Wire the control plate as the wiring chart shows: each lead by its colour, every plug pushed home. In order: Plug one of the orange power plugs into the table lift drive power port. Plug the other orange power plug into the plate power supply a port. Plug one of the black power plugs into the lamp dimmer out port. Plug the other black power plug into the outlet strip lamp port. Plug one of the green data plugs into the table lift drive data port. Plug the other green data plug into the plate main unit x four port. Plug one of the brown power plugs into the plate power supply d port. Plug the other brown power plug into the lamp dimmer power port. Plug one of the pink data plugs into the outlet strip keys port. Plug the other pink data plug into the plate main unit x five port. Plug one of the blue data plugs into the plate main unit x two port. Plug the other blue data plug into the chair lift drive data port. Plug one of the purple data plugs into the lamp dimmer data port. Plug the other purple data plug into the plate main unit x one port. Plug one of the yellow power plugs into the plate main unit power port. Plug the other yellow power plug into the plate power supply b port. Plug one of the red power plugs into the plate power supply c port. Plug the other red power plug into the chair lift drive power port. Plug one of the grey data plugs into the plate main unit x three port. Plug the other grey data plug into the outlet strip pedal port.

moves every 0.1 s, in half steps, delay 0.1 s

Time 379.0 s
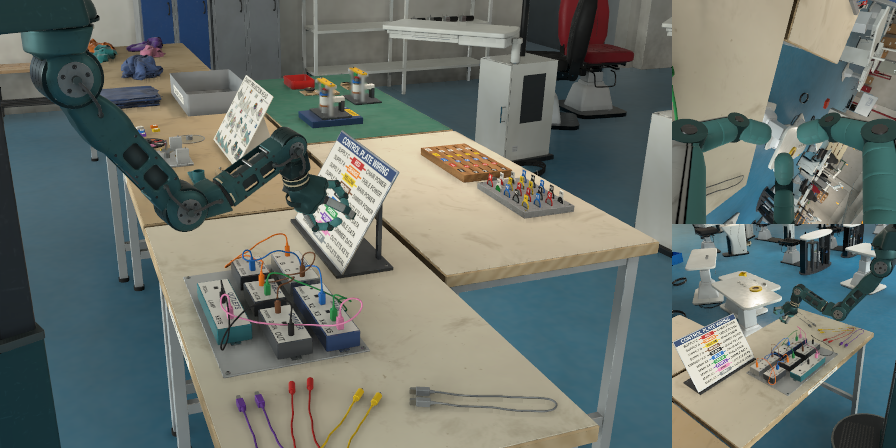C522 R510670677574559532563422497027t500478636i519511636m481511637e427644625

hold
R499514476499494504500
R495526446497486506500
R492540418495480509500
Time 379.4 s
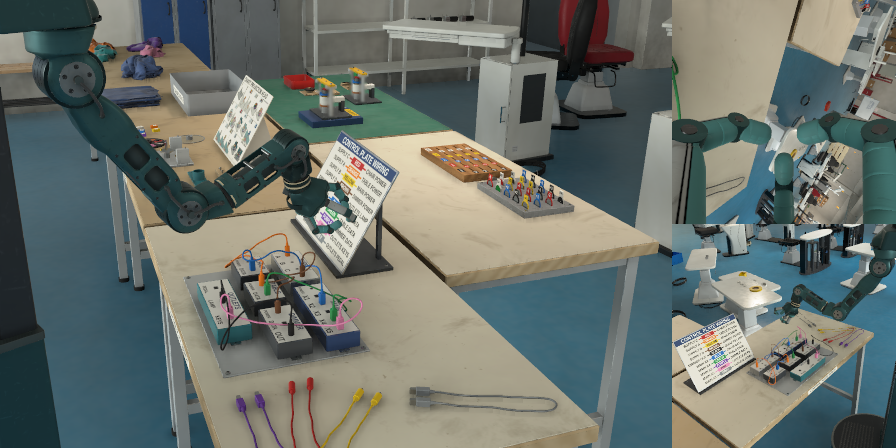C522 R510672675572561533564424500027t500478636i519511636m481511637e427644624

R488550403495476511500
R486558387496472513500
R481564379494470515500
R473568378496470515500
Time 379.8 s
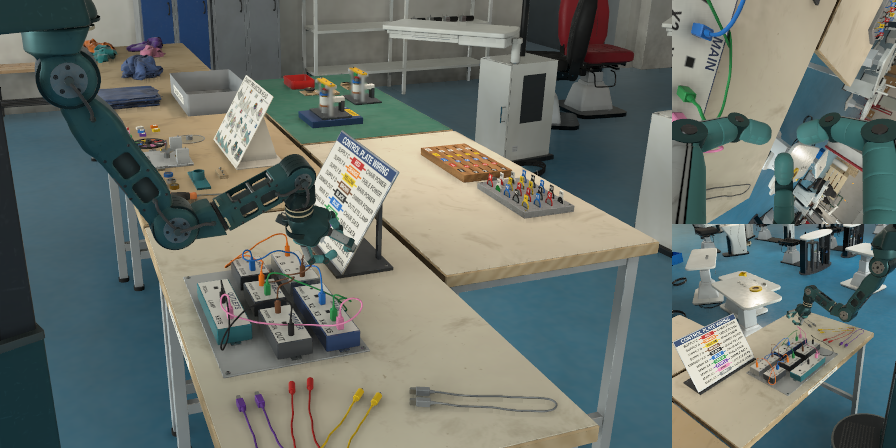C522 R507683653560567544569429515027t500478636i519511636m481511637e425648613

R467568379496472515500
R461568382496474513500
R455570385496474513500
R450570389496472515500
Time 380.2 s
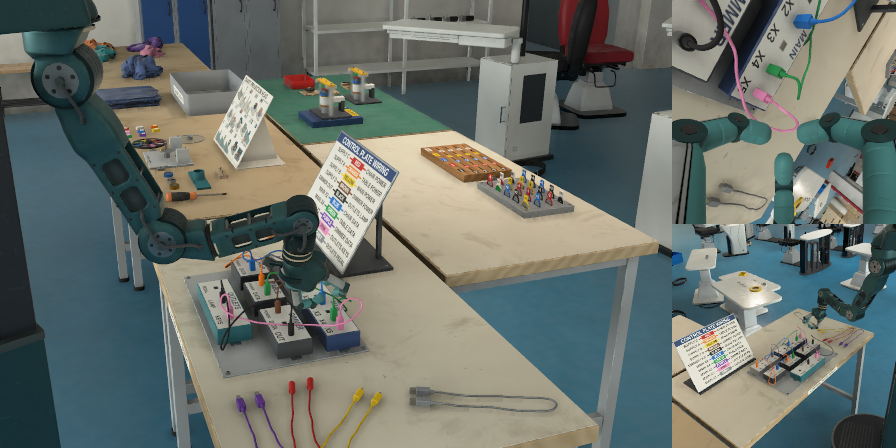C522 R500698628543574552571437531027t500478636i519511636m481511637e422651602

R444568392496472519500
R436564395495474521500
R429560398495474521500
R421552399495472525500
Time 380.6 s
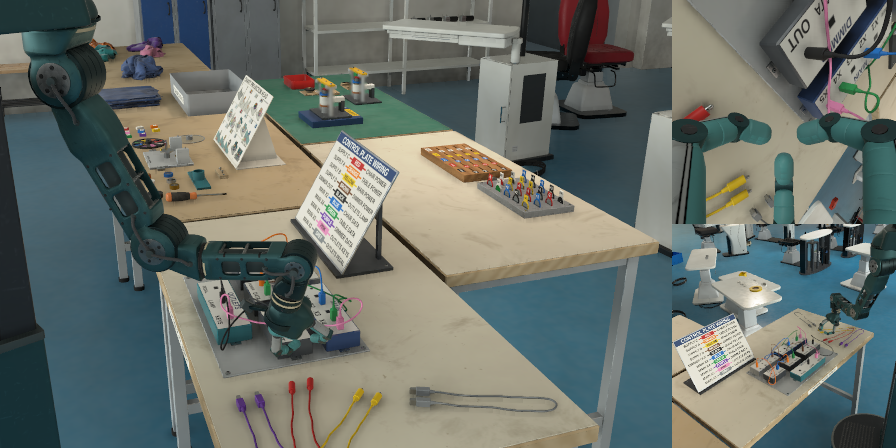C522 R487712606522579557571447546027t500478636i519511636m481511637e422651593

R417546402493472527500
R416538412492474529500
R420532423492478529500
R432526440493480525500
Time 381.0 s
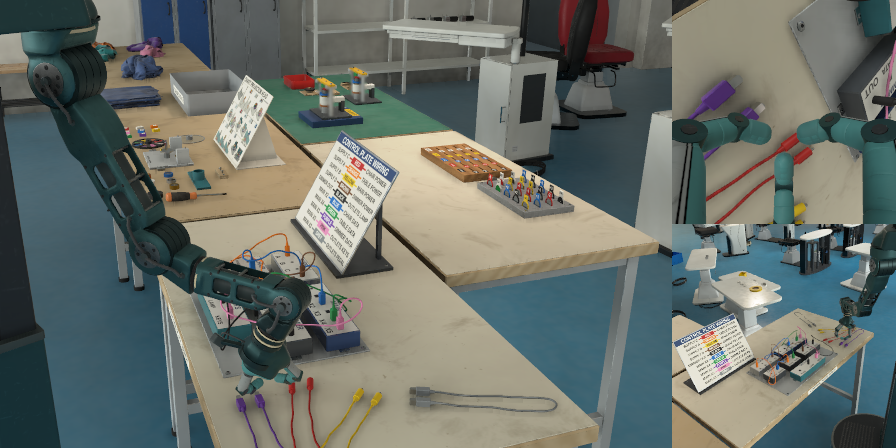C522 R468721586495583556570463561027t500478636i519511636m481511637e423649586

R448522456494484519500
R471512477495490511500
hold
hold
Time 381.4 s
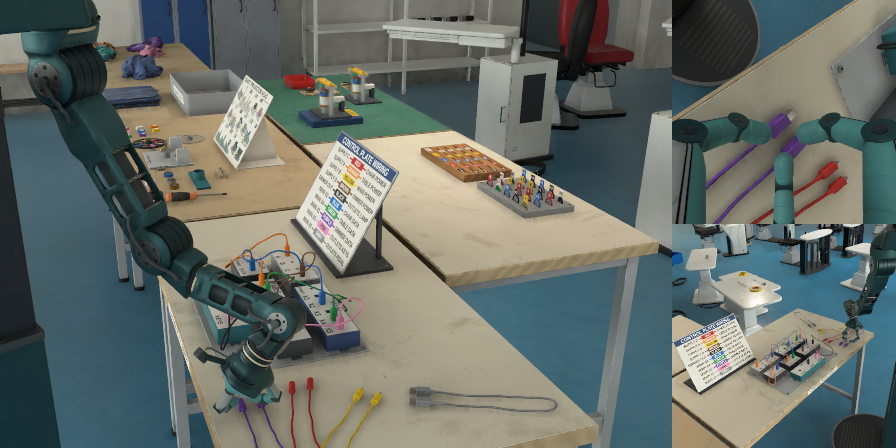C522 R459725578481583553567472568027t500478636i519511636m481511637e425648583

hold
R500500500
hold
R500508500
R500522500
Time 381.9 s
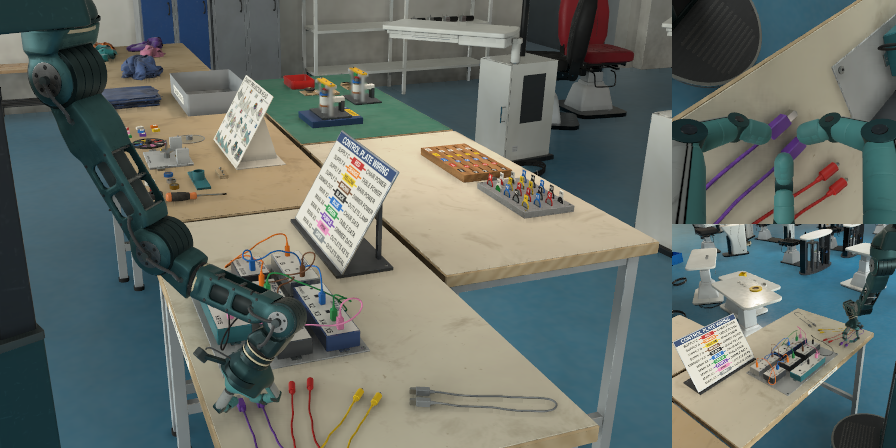C522 R459725578481583552567473569027t500478636i519511636m481511637e425648583

R500528500502498498500
R500524498
R500518498
R500516500
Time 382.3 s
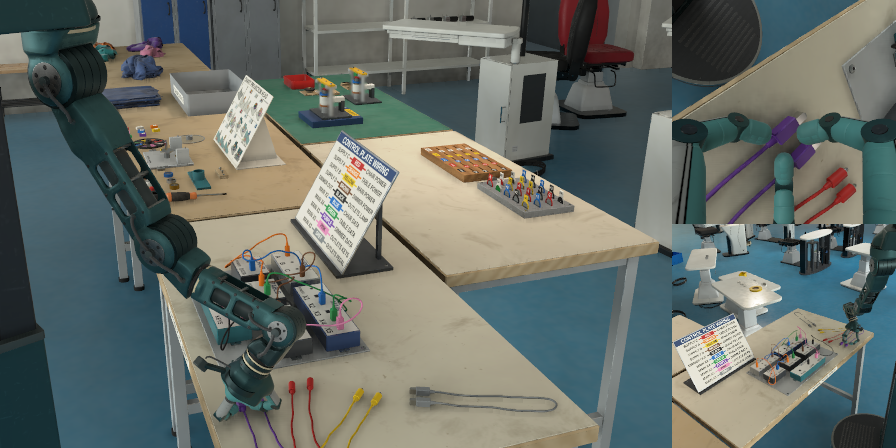C522 R459730578481583553566471569027t500478636i519511636m481511637e428646582

R500514500t500504500i496498500m504497500
hold
R498510502t500504500i496498500m504498500
R496510502t500504500i496498500m504498500
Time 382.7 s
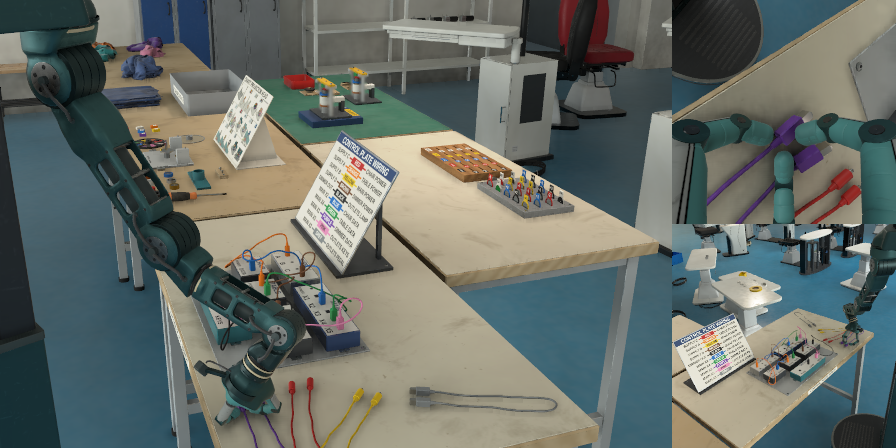C522 R459731578482583552566471569022t500481636i517510636m483510636e429645581

Rt500504500i496498500m504498500
Ri496498500m504498500
Rt500504500i499500500m504498500
Rt500499500m504498500
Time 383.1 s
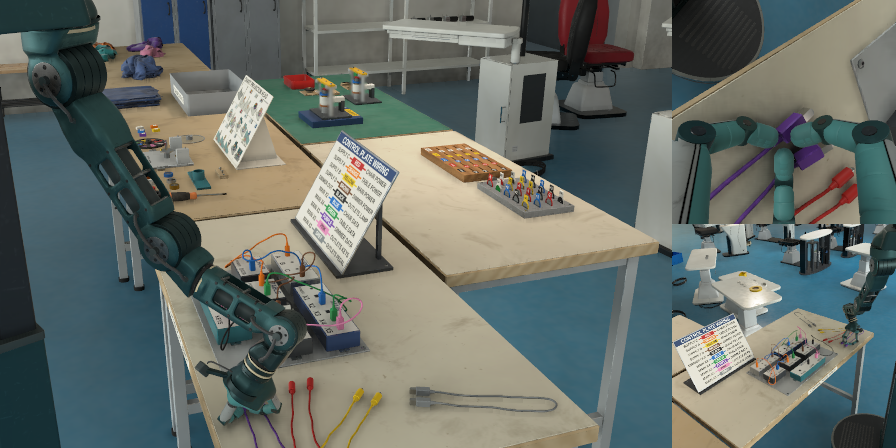C522 R460732577482583552566471569015t500485636i514508637m486508636e429645581

Rm504498500
Rm504498500
hold
Rm504498501
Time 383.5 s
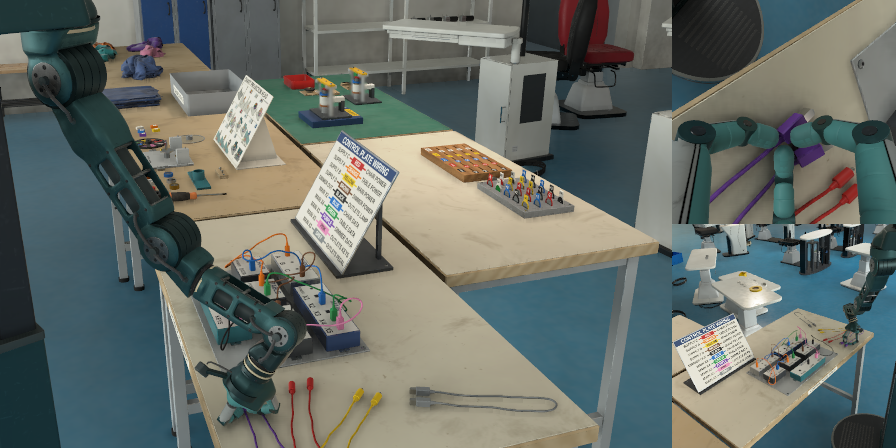C522 R460732577482583552566471569012t500485636i514508636m490506636e430645581

Ri500500501m504498501
Rt500500501i499500500m501500500
Rt500503499i496497498m504498497
Rm504498496
hold
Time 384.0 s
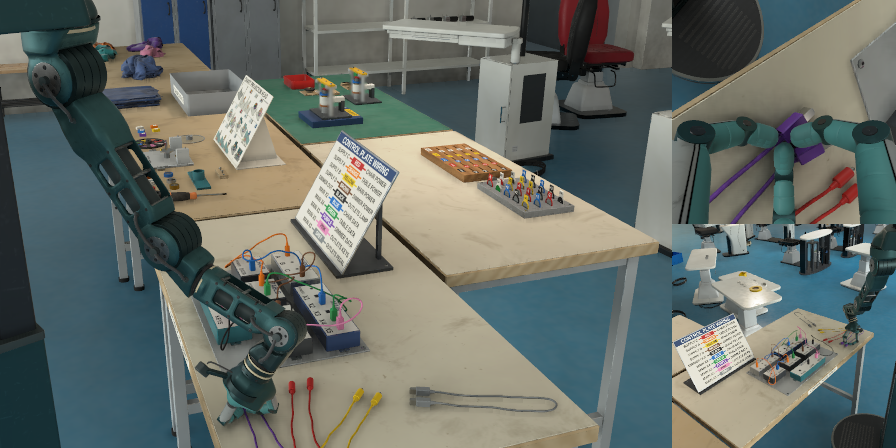C522 R460732577482583552566471569010t500485636i514508636m492505636e430645581

hold
R492508503t500503499
R492510503
R493512505i496498499
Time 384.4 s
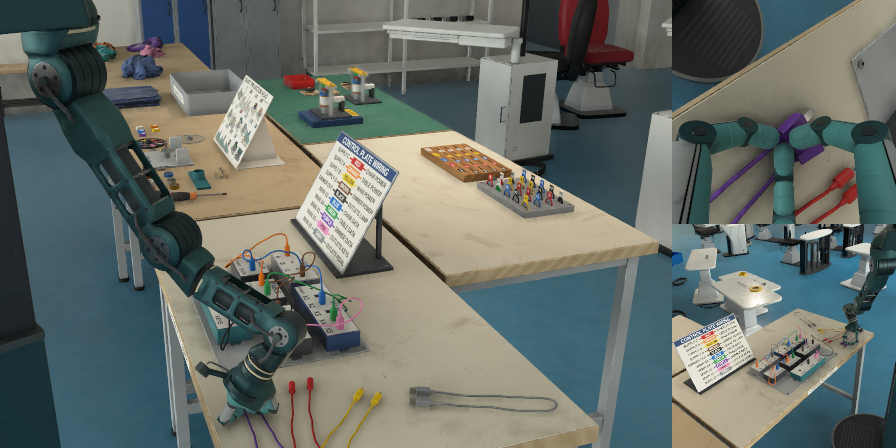C522 R460732577482583553566471569009t500486636i513507635m492505636e430644581

R493514505
hold
hold
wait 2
R493510505
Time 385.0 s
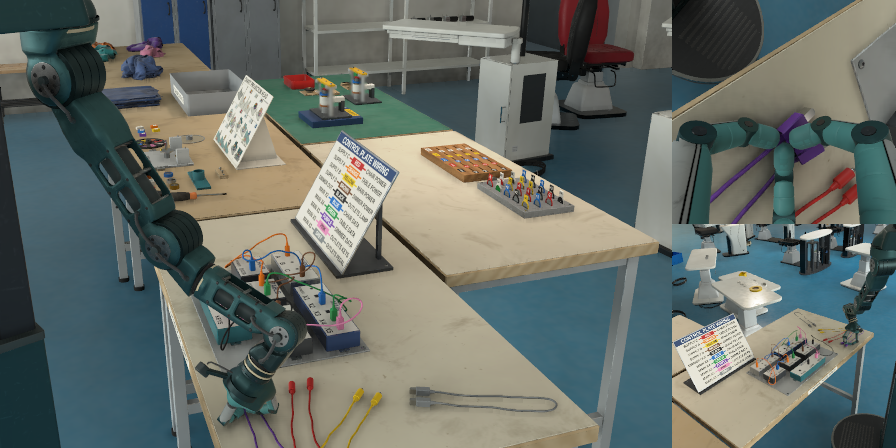C522 R460732577482583552566471569009t500486636i513507635m492505636e431644581

R493504505
R492492503
R492478503
R494466503t500503498i497498499m505497497
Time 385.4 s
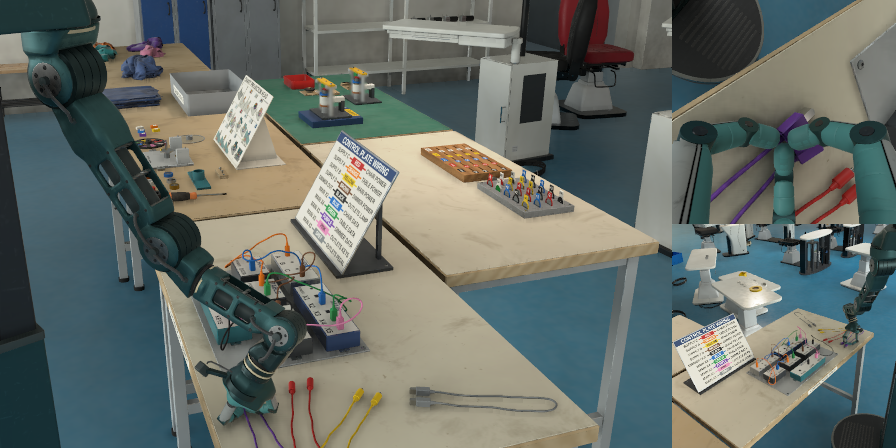C522 R459731577481583552566471569007t500487636i511506634m492505636e429645581

R498458502t500504498m506497497
R498466502t500505497i497498498m506496496
R500484500500500502500m507496495
R500496500t500504498i499499500m506497496
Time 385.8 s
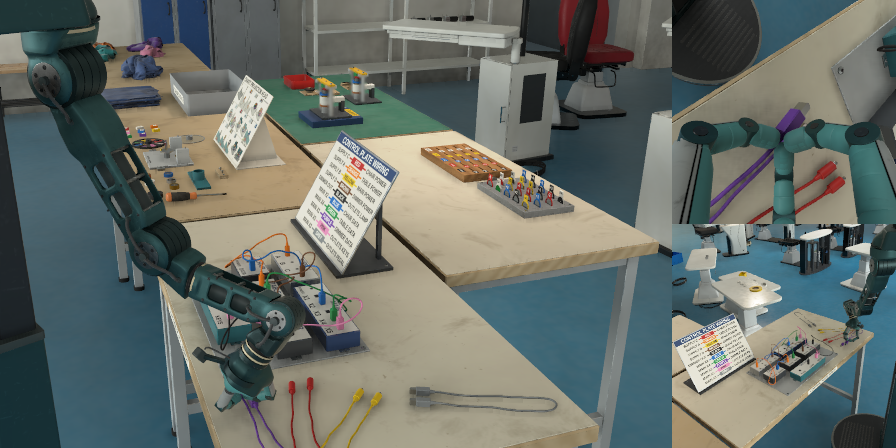C522 R459724578481583552566471569004t500487636i508504633m493504636e424648583

hold
Rt500504498i498499500m506496496
R509496507502510488500t500506496i497498498m508495494
R522490517504530467500t500506497
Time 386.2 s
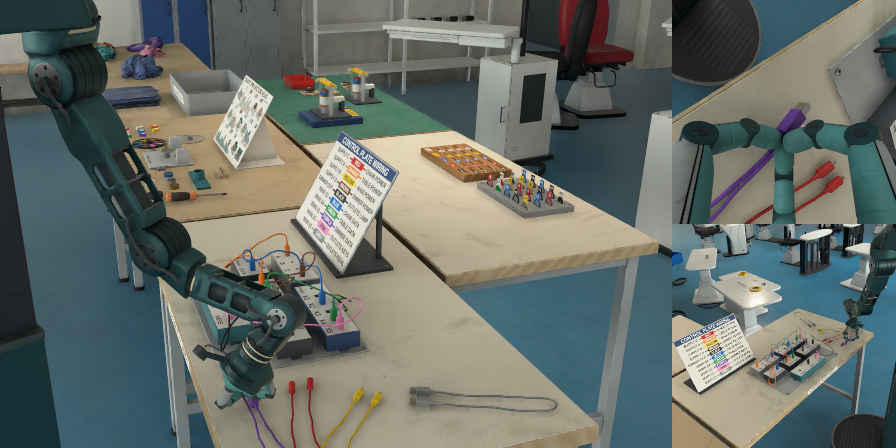C522 R459723578480583552567472569003t500488636i507504633m493504637e424648583

R518486532501550460500t500506496i496498497m509495493
R504486550497564462500t500507496i495497497m510494493
R486490564494570472500t500508495i494497496m511494491
R471492572494572487500i494496496m512493491
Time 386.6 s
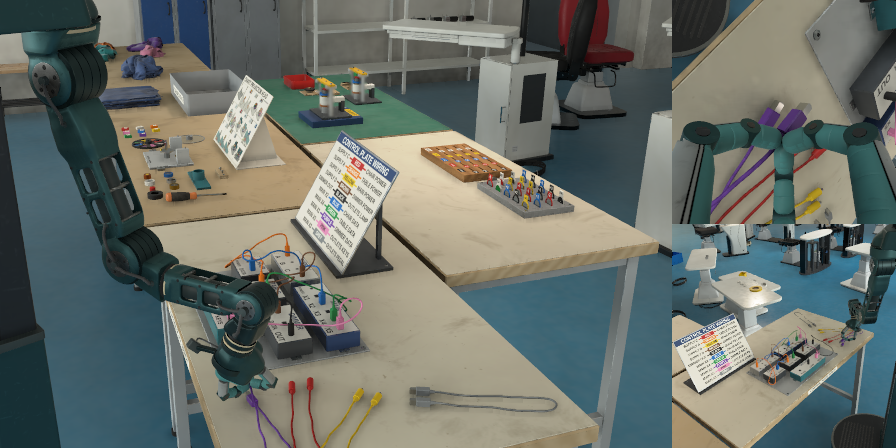C522 R463721584518583552576454546002t500488636i507504633m493504637e407656589

R463490573496568497500
R459488572496564502500t500508494
R456486570499558506500t500509494i493496495
R454482570501552510500
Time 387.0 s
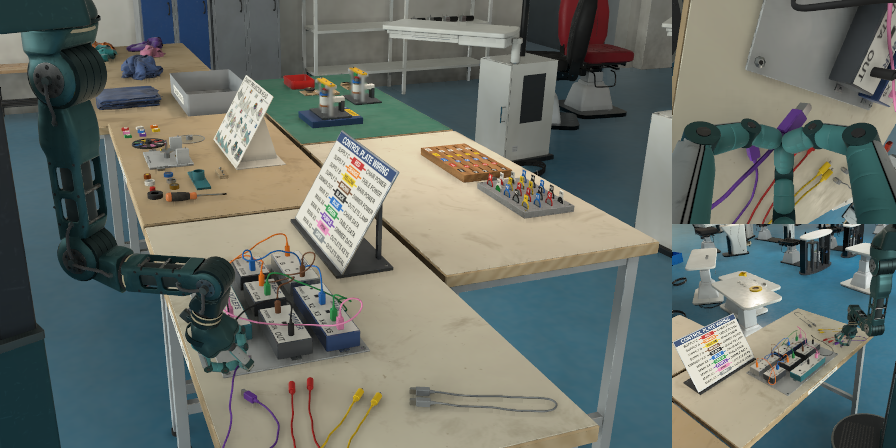C522 R456719599544584532587451508002t500488637i507504634m493504637e383658600

R453478573504546514500
R455476576504540516500m513493490
R457474578504538518500
R458474580507536521500
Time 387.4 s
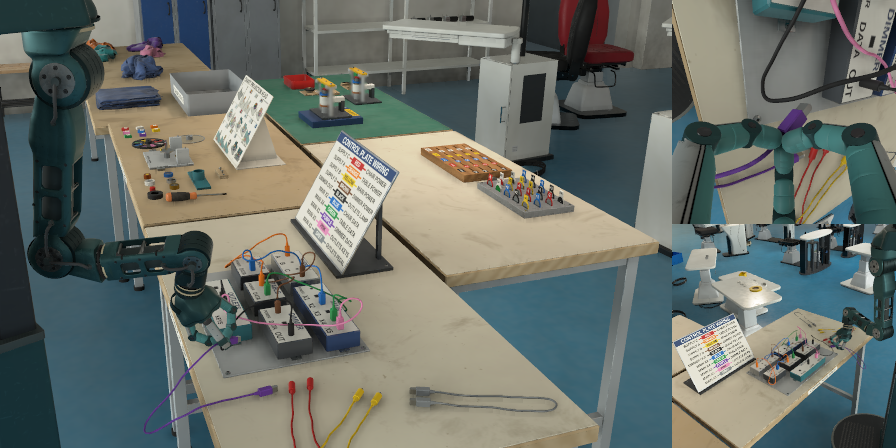C522 R446714614545588517588459477002t500489637i506504634m493504637e370657598

R452472585507532525500
R441474588504526530500
R431482593502524534500
R426496598501524538500
